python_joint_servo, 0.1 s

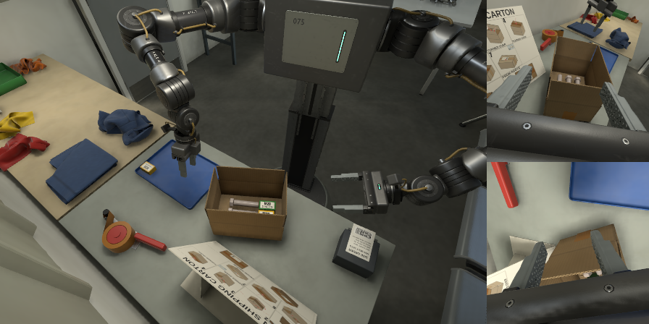R joints 99 40 -118 108 -62 -13 59, 542 -294 247, 24 -1 -97, -97 -11 -23, 58. L joints 84 61 -123 109 12 24 -114, 501 193 321, 25 -93 -26, -97 -26 0, 90. Torso joints 900. Base. Camera 945 132 941, -56 -29 -78, -41 91 -4
right.servo_j([1.724, 0.696, -2.062, 1.884, -1.074, -0.229, 1.036])
right.gripper.move(0.058)
left.servo_j([1.460, 1.058, -2.148, 1.909, 0.210, 0.413, -1.992])
left.gripper.move(0.090)
torso.move(0.900)
base.move(0.000, 0.000, 0.000)

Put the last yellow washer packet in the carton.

right.servo_j([1.707, 0.828, -2.096, 1.844, -1.043, -0.247, 0.922])
left.servo_j([1.452, 1.055, -2.149, 1.902, 0.216, 0.417, -1.996])
torso.move(0.904)
